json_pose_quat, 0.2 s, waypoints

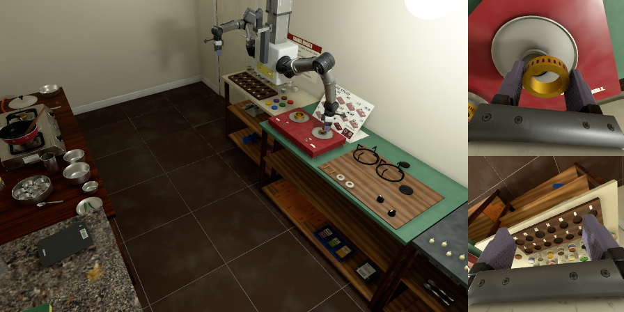R 199 -531 1138, 0 0 -100, -29 -96 0, 94. L -26 586 922, 0 0 -100, 69 73 0, 57. Base. Camera 1473 1826 2165, -40 -66 -63, -85 52 -1
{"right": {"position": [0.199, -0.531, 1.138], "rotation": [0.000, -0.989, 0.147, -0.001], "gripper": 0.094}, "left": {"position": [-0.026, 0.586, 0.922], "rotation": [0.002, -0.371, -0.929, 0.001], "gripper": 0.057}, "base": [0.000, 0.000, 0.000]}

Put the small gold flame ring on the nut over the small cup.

{"right": {"position": [0.199, -0.530, 1.138]}, "left": {"position": [-0.026, 0.588, 0.923], "gripper": 0.051}, "base": [0.000, -0.018, 0.000]}
